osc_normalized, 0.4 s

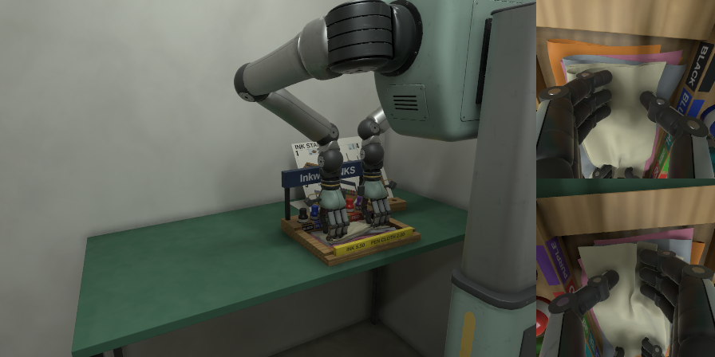R 388 -107 36, -8 0 -100, -100 -1 8, 22, tips 0 -17 143, 23 24 146, 0 24 146, -23 24 146. L 385 66 37, -2 0 -100, 100 -1 -2, 31, tips 0 26 145, 23 -24 147, 0 -23 147, -23 -24 146. Base. Camera -445 653 490, 88 -40 -26, -42 -91 -3

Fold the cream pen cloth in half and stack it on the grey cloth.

[0.024, 0.002, -0.005, -0.001, -0.022, -0.001, 0.99, 0.000, 0.058, -0.021, 0.000, -0.041, -0.008, 0.000, -0.040, -0.008, 0.000, -0.041, -0.008, 0.039, -0.003, 0.001, -0.006, -0.017, 0.000, 0.74, 0.000, -0.030, 0.000, 0.000, 0.031, 0.000, 0.000, 0.031, 0.000, 0.000, 0.031, 0.000, 0.000, 0.000, 0.000]
